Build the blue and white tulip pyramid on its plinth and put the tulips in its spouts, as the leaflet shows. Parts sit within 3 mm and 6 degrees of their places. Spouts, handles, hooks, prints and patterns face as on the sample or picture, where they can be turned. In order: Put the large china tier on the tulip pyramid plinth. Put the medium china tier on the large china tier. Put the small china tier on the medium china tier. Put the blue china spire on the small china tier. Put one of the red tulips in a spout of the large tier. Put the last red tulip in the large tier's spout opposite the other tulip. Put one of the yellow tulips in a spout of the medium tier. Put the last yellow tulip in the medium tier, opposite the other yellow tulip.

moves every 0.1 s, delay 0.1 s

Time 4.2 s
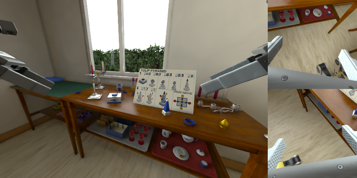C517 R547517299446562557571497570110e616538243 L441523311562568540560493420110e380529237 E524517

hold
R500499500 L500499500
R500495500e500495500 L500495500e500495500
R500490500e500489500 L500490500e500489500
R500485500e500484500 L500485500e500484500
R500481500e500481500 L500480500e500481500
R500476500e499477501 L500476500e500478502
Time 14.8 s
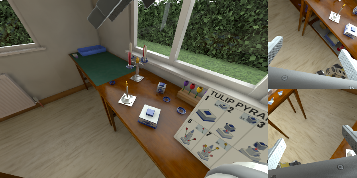C542 R479505309422562502500497600110e589496300 L396511243515568572599493487110e406517148 E478542

hold
hold
hold
hold
hold
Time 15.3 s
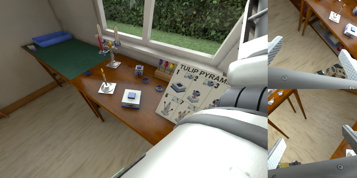C548 R462502304423562486480497598110e572493316 L394509223500568573600493506110e423514131 E467548

hold
R502505505499503499475
R505512512499506499500
R510522522498511498500
R513530531497516497500
R515534535496519496500
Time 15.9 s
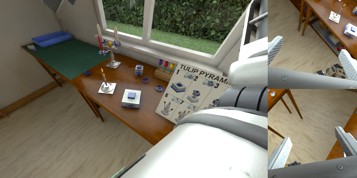C548 R465509311423564494492500600085e575495316 L394509223500568573600493506110e423514131 E467548

R516535536496519496500
R517536536496519496500
R517536536496519496500e512508497
R516535535496519497500
R516535535496519497500
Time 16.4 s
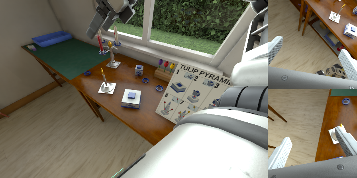C548 R474527330429569515527507596085e583501315 L394509223500568573600493506110e423514131 E467548

R517536535496520496500
R517536535496519496500
R517535535496519496500
R518535535496519496500
R518535535496519496500
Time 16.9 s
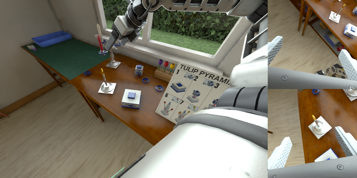C548 R483546349442575533559511580085e585506316 L394509223500568573600493506110e423514131 E467548

R518536535496519496500
R518536534496519496500
R518535534496519496500
R518535534497519496500e490514510
R518535533497519496500e488516511
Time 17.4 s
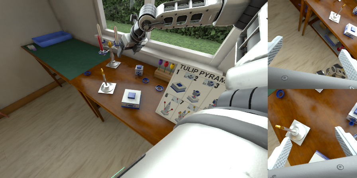C548 R493566367461581543584511553085e582510320 L394509223500568573600493506110e423514131 E467548

R519536533496520496500e485510510
R518535533496519496500
R518535533496519496500
R518535533496519497500e480517511
R518535532497519497500e478519511
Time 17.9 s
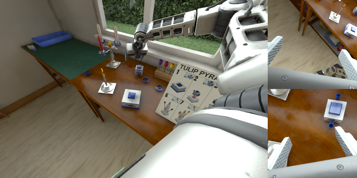C548 R503585385484587547598507520085e573516325 L394509223500568573600493506110e423514131 E467548

R518535531497519496500
R518534531496518496500
R517532529496517497500
R513524522498514498500
R508515515499509498500
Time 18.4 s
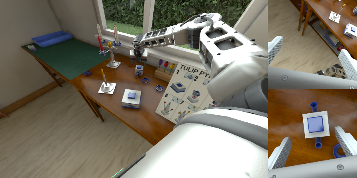C548 R512603401504590542599501486085e559526330 L394509223500568573600493506110e423514131 E467548

R503506507
R501502502500501500500
R500500500
hold
R500500501
R500505502
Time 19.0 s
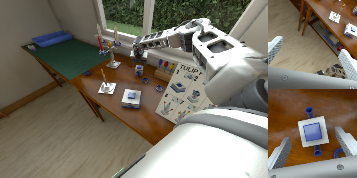C548 R513606404508591541598500481085e554530331 L394509223500568573600493506110e423514131 E467548

R501512503500501499500
R501523505
R501532507
R501534507
R502530506
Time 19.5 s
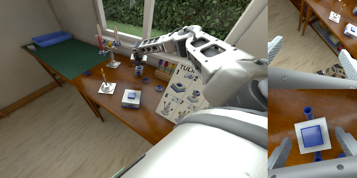C548 R514615406509591541598499480085e550536331 L394509223500568573600493506110e423514131 E467548

R501520504
R500511503
R500504502
hold
hold
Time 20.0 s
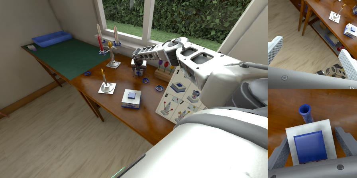C548 R514625408509591541598499480085e544544330 L394509223500568573600493506110e423514131 E467548

R500499500500500500467
hold
R500500500
hold
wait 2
R500492500500499500500
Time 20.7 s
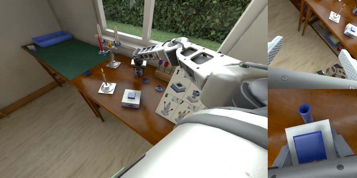C548 R514624408509591541598500480061e545544330 L394509223500568573600493506110e423514131 E467548

R500484500500497500500
R499478498500492500500
R497478493500487500500
R495484483500484500500
R493490473500482500500
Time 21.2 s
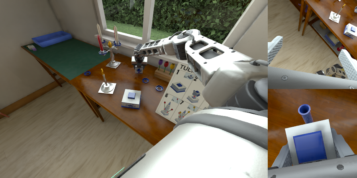C548 R514616406503591542600499494061e551537331 L394509223500568573600493506110e423514131 E467548

R492493468500481500500
R492493467500480500500e527486495 Le500500500
R491494467500480501500e523488495
R492494467499481500500
R492494467499481500500
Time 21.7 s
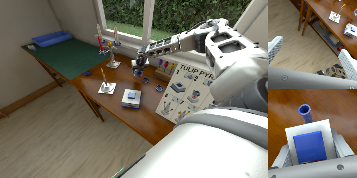C548 R509613389488590541596500529061e566530329 L394509223500568573600493506110e423514131 E467548

R492494467500481500500
R492494467500480500500
R492494467500480500500
R492494467499481500500e517503493
R492494467499481500500
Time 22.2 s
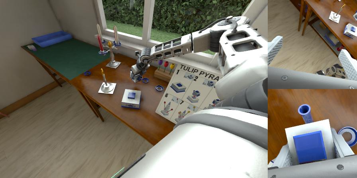C548 R505610371474591534579499561061e577527325 L394509223500568573600493506110e423514131 E467548

R492494466500481500500
R492494466500481500500
R493494466500481500500
R493494466499480500500
R493494466499480500500
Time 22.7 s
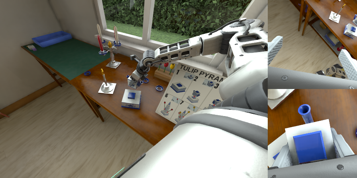C548 R501607353465591523553499585061e583528322 L394509223500568573600493506110e423514131 E467548

R493494467500481500500
R493494467500481500500
R494494469500482500500
R496495476500487500500
R498497484500492500500
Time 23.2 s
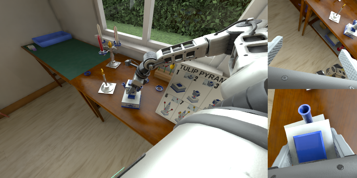C548 R497604336459591509521499598061e586528320 L394509223500568573600493506110e423514131 E467548

R499498493499496500500
R499499498
hold
hold
R500506500
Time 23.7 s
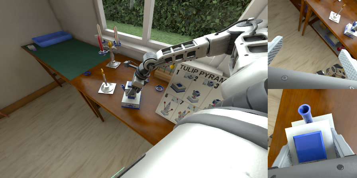C548 R497603333459591507516500599061e586528320 L394509223500568573600493506110e423514131 E467548

R500513500501500500500
R500516500e495502503
R500514500e495501503
R500512500
R500510500
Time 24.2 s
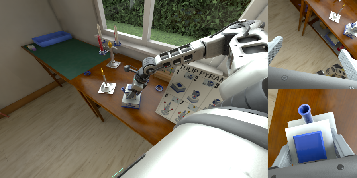C548 R497610334459591507516499599061e584529322 L394509223500568573600493506110e423514131 E467548

R500505500
R500501500
hold
hold
R501501500500500500524
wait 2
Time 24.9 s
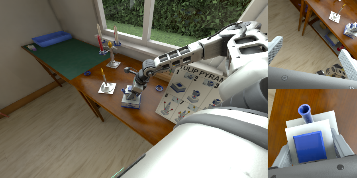C548 R497612334458591507516500599062e584530322 L394509223500568573600493506110e423514131 E467548

hold
hold
hold
R501491500
R503483500
R504478500500503500500
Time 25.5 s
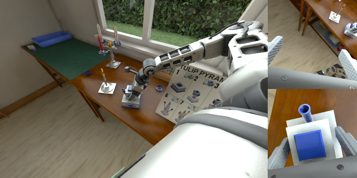C548 R497609334458591507516499599085e584529322 L394509223500568573600493506110e423514131 E467548

R505479499500508500500
R504480501500513500500
R502481502500517500500
R500482503500519500500
R497482504500520500500
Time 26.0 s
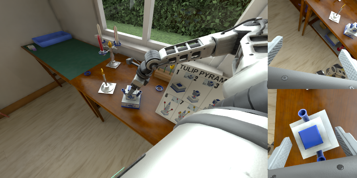C548 R499599334461591516536499593085e589527319 L394509223500568573600493506110e423514131 E467548

R496483504500520500500e491491505
R495483504500520500500
R496482504499520500500
R496482504499520500500
R496482504500519500500
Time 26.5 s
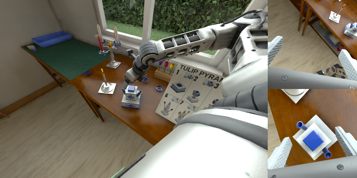C548 R497589336469591528567500574085e585524321 L394509223500568573600493506110e423514131 E467548

R496484503500518500500
R497488502500514500500
R498492502500509500500
R499496501500504500500
R500499500
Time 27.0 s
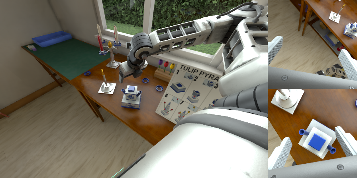C548 R495583338477591535584500555085e579520324 L394509223500568573600493506110e423514131 E467548

hold
R500500500500500500500
B499500500
B491500504
B477500511
B462499518
B450499523
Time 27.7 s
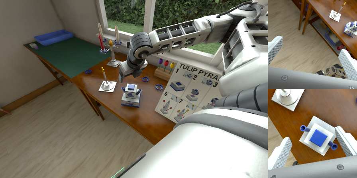C548 R496583337477591535584500554085e579520324 L394509223501568573600492506110e421514133 E467548

B445499526
B445499525
B452499522
B464499517
B479500510
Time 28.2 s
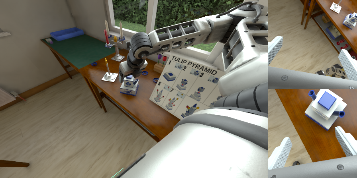C548 R495582338477591536584500554085e578520326 L394509222500568574600493506110e421514134 E467548

B494500500
B501500486
B502500470
R502500500 L501500501 B501500454
B500500442
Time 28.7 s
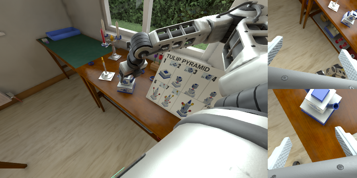C548 R496583337477591535584500554085e577520325 L394509223501568573600492506110e424514130 E467548

L500500501 B499500433
B499500430
R501500500 B500500432
L500500500 B500500438
B500500448
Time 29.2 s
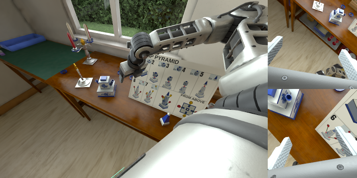C548 R496582337477591535584500554085e577520325 L394509223500568573600493506110e425514129 E467548

R499500500 B500500462
B500500478
L500500499
R499500499 L500500498
hold
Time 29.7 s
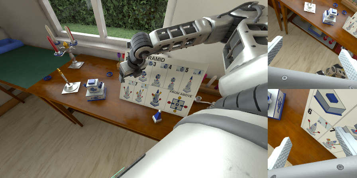C548 R496582337477591535584500554085e579520323 L394509223500568573600493506110e423514131 E467548

R499500500
hold
hold
hold
R500492500500500500464
R501483501500499500500
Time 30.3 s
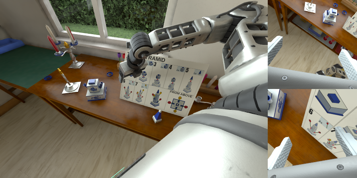C548 R495582337477591535584500554085e579520324 L394509222500568573600493506110e423514131 E467548

R503468502500498500500
R507457505500498500500
R514453509500497500500
R522456514500496500500
R530464519500496500500
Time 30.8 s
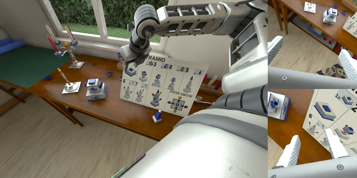C548 R499565340476591535582500557049e584516320 L394509222500568573600492506110e423514131 E467548

R537473524500497500500
R542484527500497500500
R544493529500497500500
R545501529500497500500
R545505529500498499500
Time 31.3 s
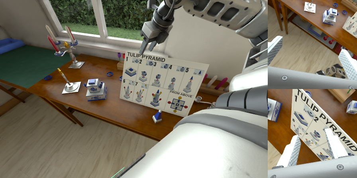C548 R518552352473591533578501562049e598522310 L394509222500568573600492506110e423514131 E467548

R545506529501498499500
R544506529501497500500
R544507529500497500500
R545508529500498499500
R545508528501498499500
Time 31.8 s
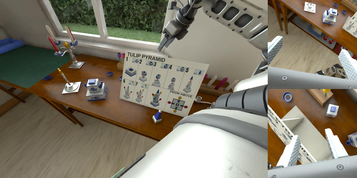C548 R542556367472591531575501566049e607529302 L394509222500568573600493506110e423514131 E467548

R544510527501497500500
R544514526500497500500
R543520524500497500500
R540527520501497500500
R538533516501497499500
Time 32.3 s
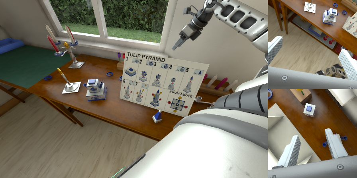C548 R566562381470591530572501570049e608530300 L394509222500568573600493506110e423514131 E467548

R533540510500497499500
R528544505500497500500
R522548500500497500500
R517550496501497500500
R511550492501497500500
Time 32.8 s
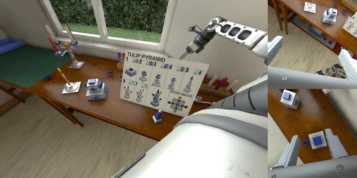C548 R583584386468591528567501574049e609532299 L394509222500568573600493506110e423514131 E467548

R507547490500498500500
R504535492
R502522495500499499500
R501511497
hold
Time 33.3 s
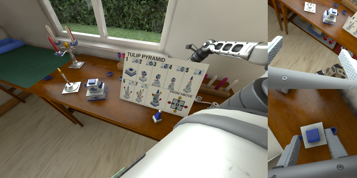C548 R586605382468591527565500576049e609533299 L394509222500568573600493506110e423514131 E467548

hold
hold
hold
R498507501500499501500
R497514502
R497516503500499500500
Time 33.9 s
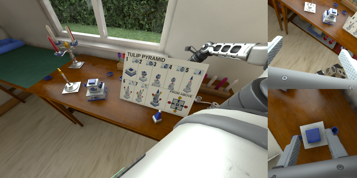C548 R586608382467590527564500577049e609533300 L394509222500568573600493506110e423514131 E467548

R499512502
R499506500
hold
R500500501
R500500501500500500470
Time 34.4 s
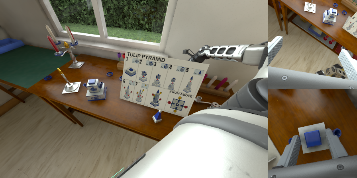C548 R585612383467591527563500577049e607533302 L394509222500568573600493506110e423514131 E467548

R500500500
hold
hold
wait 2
R500491500
R500481500500499500500
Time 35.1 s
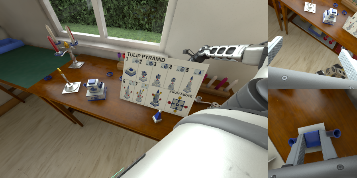C548 R585612383467591527563500577028e606533302 L394509222500568573600493506110e423514131 E467548

R500466500500497500500
R499453499500496500500
R498446500500495500500
R494445501500494500500
R483450504500493500500
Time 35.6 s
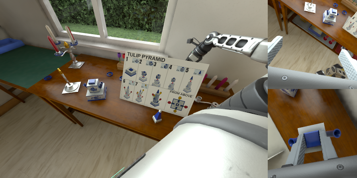C548 R585593383466591525559500581028e610532298 L394509223500568573600493506110e423514131 E467548

R471457508500492500500
R459470512500493500500
R451482515500494501500
R447490516500494501500
R446493515500494500500e473492526
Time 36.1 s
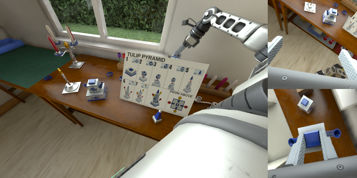C548 R569573388463591520548500587028e604530306 L394509223500568573600493506110e423514131 E467548

R446494515500494500500e471490525
R446493516501494500500
R446494515500494500500
R446495514500494500500
R446495511500494500500
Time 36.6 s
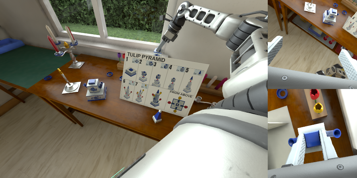C548 R540570396461591516538500592028e587526320 L394509222500568573600493506110e423514131 E467548

R445493508501494500500
R445493504501494500500
R445493500500494501500
R445493496500494501500
R445493492500494500500
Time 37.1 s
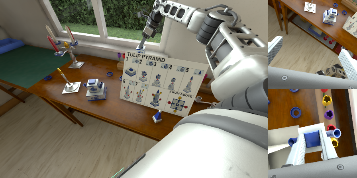C548 R510567399459591511527501596028e565524329 L394509222500568573600493506110e423514131 E467548

R446493488500494500500
R447493484500494500500
R448493480501494500500
R449493477501494500500e475492498
R451493474500494501500
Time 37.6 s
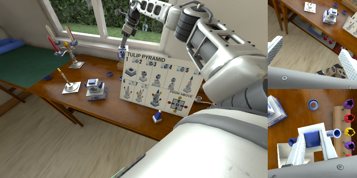C548 R481564392458591507516500599028e547522331 L394509222500568573600493506110e423514131 E467548

R452493472500494501500
R453493470500494500500
R453494469500494500500
R454496467500494500500
R457500466500494500500
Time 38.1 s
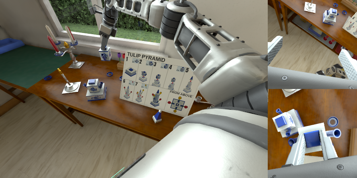C548 R456560377458591502505500600028e533519329 L394509222500568573600493506110e423514131 E467548

R462508462500493500500
R469517459499493501500
R480526459499493501500
R491530462500494500500
R498526472500495500500
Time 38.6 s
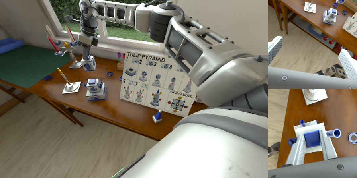C548 R437567357457590497493500600028e526521328 L394509223500568573600492506110e423514131 E467548

R501517482500497500500
R502509492
hold
hold
hold
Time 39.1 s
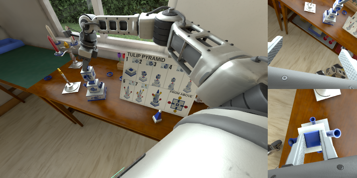C548 R437575348458590495488500599028e529524329 L394509222500568573600493506110e423514131 E467548

hold
R500506500500499500500
R500513500
R500516500e499503500
R499514500e497503500
R499511499
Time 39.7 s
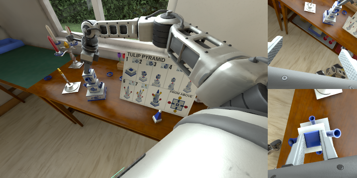C548 R437580348458590494488500599028e528525329 L394509222500568573600493506110e423514131 E467548

R500510499
R501506500
hold
hold
hold
R500500500500500499521
